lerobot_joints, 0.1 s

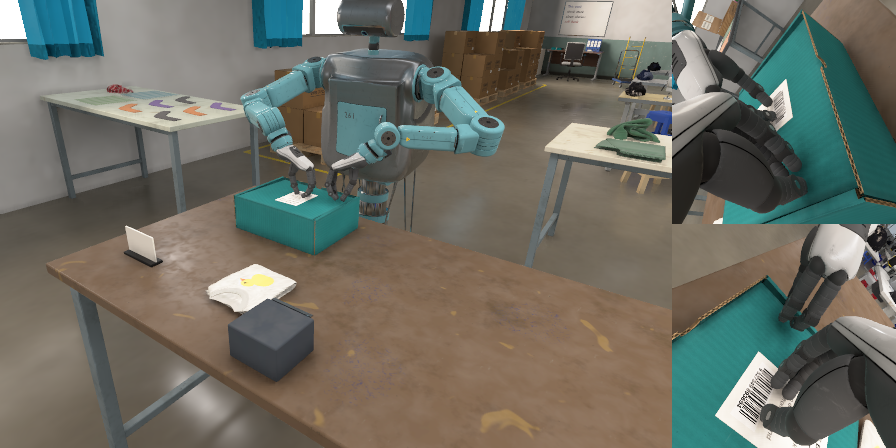R joints 79 15 -76 72 92 -62 -43, 526 27 915, 5 0 -100, -2 100 0, 16, tips 15 33 123, 20 65 124, 4 64 125. L joints 66 53 -70 113 69 -47 -19, 488 140 915, 26 -1 -97, -30 95 -9, 5, tips 15 -37 124, 21 -57 125, 4 -57 125. Torso joints 300. Base. Camera 1549 791 1395, -77 -48 -42, -54 84 3
{"right_j1.pos": 78.7, "right_j2.pos": 14.6, "right_j3.pos": -76.5, "right_j4.pos": 72.1, "right_j5.pos": 91.8, "right_j6.pos": -61.6, "right_j7.pos": -42.5, "right_grip.pos": 17, "right_thumb_x.pos": 15.0, "right_thumb_y.pos": 33.3, "right_thumb_z.pos": 122.8, "right_index_x.pos": 20.5, "right_index_y.pos": 64.9, "right_index_z.pos": 124.1, "right_middle_x.pos": 4.0, "right_middle_y.pos": 64.4, "right_middle_z.pos": 124.5, "left_j1.pos": 65.8, "left_j2.pos": 52.8, "left_j3.pos": -70.3, "left_j4.pos": 113.5, "left_j5.pos": 69.2, "left_j6.pos": -47.5, "left_j7.pos": -18.8, "left_grip.pos": 5, "left_thumb_x.pos": 15.3, "left_thumb_y.pos": -36.7, "left_thumb_z.pos": 124.2, "left_index_x.pos": 21.0, "left_index_y.pos": -56.7, "left_index_z.pos": 125.1, "left_middle_x.pos": 4.4, "left_middle_y.pos": -56.8, "left_middle_z.pos": 125.0, "t1.pos": 300.2, "forward.pos": 0.0, "left.pos": 0.0, "turn_left.pos": 0.0}

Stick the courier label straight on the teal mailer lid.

{"right_j1.pos": 77.9, "right_j2.pos": 16.9, "right_j3.pos": -77.1, "right_j4.pos": 78.1, "right_j5.pos": 90.1, "right_j6.pos": -60.9, "right_j7.pos": -38.5, "right_grip.pos": 14, "right_thumb_x.pos": 15.7, "right_thumb_y.pos": 34.5, "right_thumb_z.pos": 122.9, "right_index_x.pos": 20.5, "right_index_y.pos": 63.2, "right_index_z.pos": 124.1, "right_middle_x.pos": 4.0, "right_middle_y.pos": 63.0, "right_middle_z.pos": 124.6, "left_j1.pos": 65.4, "left_j2.pos": 52.7, "left_j3.pos": -70.5, "left_j4.pos": 113.1, "left_j5.pos": 69.1, "left_j6.pos": -47.1, "left_j7.pos": -19.1, "left_grip.pos": 6, "left_thumb_x.pos": 15.9, "left_thumb_y.pos": -35.9, "left_thumb_z.pos": 124.9, "left_index_x.pos": 20.9, "left_index_y.pos": -56.7, "left_index_z.pos": 125.0, "left_middle_x.pos": 4.4, "left_middle_y.pos": -56.7, "left_middle_z.pos": 125.4, "t1.pos": 299.9, "forward.pos": 0.0, "left.pos": 0.1, "turn_left.pos": 0.0}
